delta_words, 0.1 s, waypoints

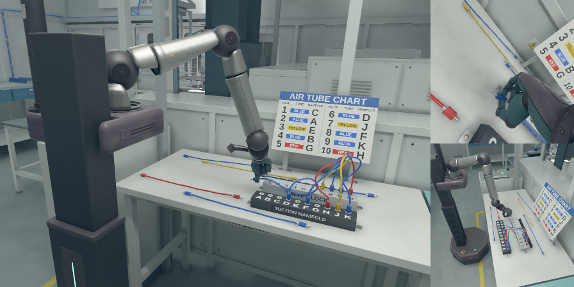R 185 501 1135, 10 100 -2, 23 0 97, 0, tips 18 36 105, 18 57 107, 7 45 63, -10 42 56, -22 42 51. Base. Camera 554, 1 29 96, 100 -2 0

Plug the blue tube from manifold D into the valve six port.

R right 108 up 30 near 8 tipnear 6 cw 5 tipright 22 open 1t503520487i505478484m500500500r500500500l501499501 B500500500
